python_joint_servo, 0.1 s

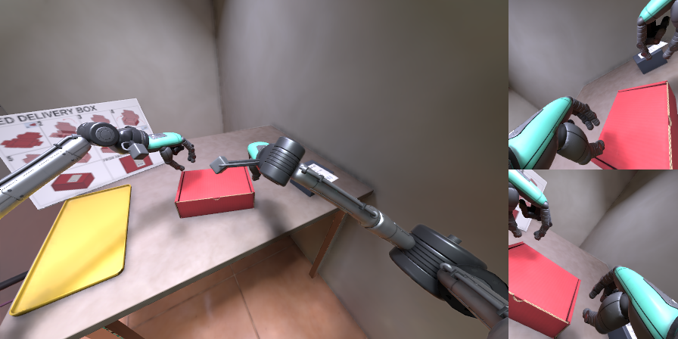R joints 59 35 -47 124 14 -91 55, 554 -93 984, 38 0 -93, 93 -2 38, 10, tips 15 29 124, 16 64 125, 6 44 74, -10 40 66, -21 39 60. L joints 72 42 -51 88 80 -51 -13, 647 109 972, 23 -25 -94, -65 68 -34, 25, tips 15 -27 125, 23 -66 126, 7 -67 126, -10 -40 66, -21 -39 60. Torso joints 207. Base. Head -10 26. Camera 164 -17 1272, 80 -16 -58, -17 -98 3
right.servo_j([1.026, 0.605, -0.824, 2.156, 0.249, -1.587, 0.967])
right.gripper.move(0.010)
right.move_thumb(0.015, 0.029, 0.124)
right.move_index(0.016, 0.064, 0.125)
right.move_middle(0.006, 0.044, 0.074)
right.move_ring(-0.010, 0.040, 0.066)
right.move_little(-0.021, 0.039, 0.060)
left.servo_j([1.261, 0.739, -0.896, 1.534, 1.403, -0.899, -0.230])
left.gripper.move(0.025)
left.move_thumb(0.015, -0.027, 0.125)
left.move_index(0.023, -0.066, 0.126)
left.move_middle(0.007, -0.067, 0.126)
left.move_ring(-0.010, -0.040, 0.066)
left.move_little(-0.021, -0.039, 0.060)
torso.move(0.207)
base.move(0.000, 0.000, 0.000)
head.move(-0.178, 0.448)

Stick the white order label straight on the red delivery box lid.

right.servo_j([1.031, 0.591, -0.832, 2.124, 0.246, -1.573, 0.962])
right.move_index(0.015, 0.064, 0.125)
left.servo_j([1.262, 0.723, -0.897, 1.494, 1.416, -0.897, -0.260])
left.move_index(0.023, -0.067, 0.126)
left.move_ring(-0.010, -0.040, 0.067)
left.move_little(-0.021, -0.039, 0.059)
base.move(-0.021, -0.005, -0.021)
head.move(-0.175, 0.450)
